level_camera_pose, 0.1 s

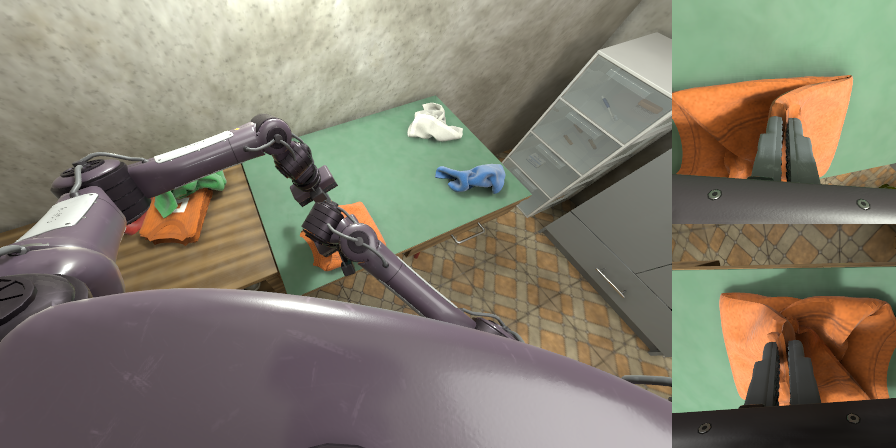R 38 619 268, 29 94 20, -85 35 -39, 7. L -23 620 399, 34 94 7, 86 -34 39, 4. Base. Head 10 62. Camera 730, 0 88 47, 100 -1 0
R509655317529594520415535461007 L494655350534594507586466539004 B500500500 E500500

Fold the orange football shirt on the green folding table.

R510655317528594520415534461008 L495655350533594507586467539001 B501498500
